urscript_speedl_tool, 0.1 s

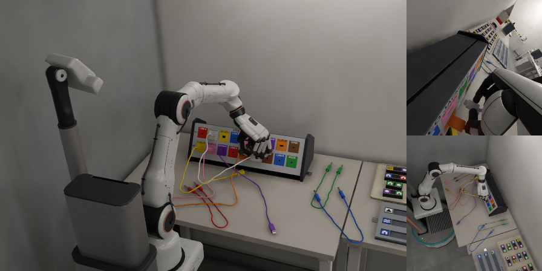R 125 1098 1712, -15 98 -12, 92 10 -39, 6, tips 24 47 154, 25 84 157, 9 64 89, -15 61 79, -31 60 71. Base. Camera 1178, -3 50 87, 100 7 0

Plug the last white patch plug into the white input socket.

speedl(in_tool([0.032, -0.001, 0.010, 0.03, -0.04, 0.00]), a=5)
rq_move(255)
set_thumb([0.000, 0.000, 0.000])
set_index([0.000, 0.000, 0.000])
set_middle([0.000, 0.000, 0.000])
set_ring([0.000, 0.000, 0.000])
set_little([0.000, 0.000, 0.000])
set_base([0.000, 0.000, 0.00])
